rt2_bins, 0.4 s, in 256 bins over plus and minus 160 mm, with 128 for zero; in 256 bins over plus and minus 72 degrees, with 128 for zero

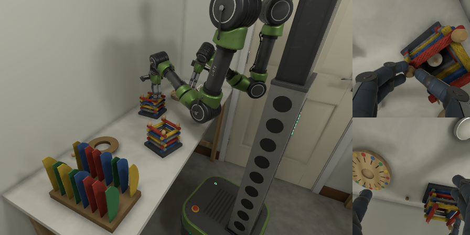R 411 -96 972, 30 0 -95, -45 88 -14, 125, tips 0 -72 145, 12 71 146, -12 70 146. L 514 119 915, 0 0 -100, 86 -51 0, 11, tips 0 14 145, 12 -13 147, -12 -15 147. Base. Camera -204 877 1381, 52 -70 -50, -78 -62 5

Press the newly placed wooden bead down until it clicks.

0 128 128 128 128 128 128 2 128 128 128 128 128 128 128 128 128 128 128 128 128 128 128 222 128 132 128 128 124 128 128 126 129 128 128 128
